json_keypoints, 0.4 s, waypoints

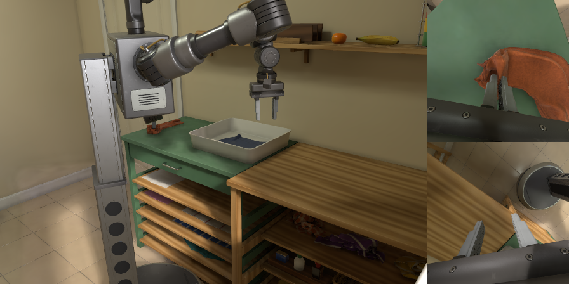R 432 -289 342, 0 0 -100, -98 22 0, 48. L 204 723 54, 0 2 -100, 33 94 2, 5. Base. Camera -150 -1420 704, 30 89 -34, 94 -33 -4
{"right": {"points": [431.9, -289.2, 462.5, 465.6, -296.7, 342.6, 398.8, -282.0, 342.3]}, "left": {"points": [203.2, 720.6, 173.8, 207.9, 734.5, 54.1, 199.7, 711.3, 53.6]}, "base": [0.0, 0.0, 0.000]}

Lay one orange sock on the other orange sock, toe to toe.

{"right": {"points": [431.8, -289.6, 462.2, 465.6, -297.0, 342.3, 398.8, -282.3, 342.1]}, "left": {"points": [220.5, 765.2, 196.2, 231.0, 782.7, 77.4, 219.3, 763.5, 75.6]}}
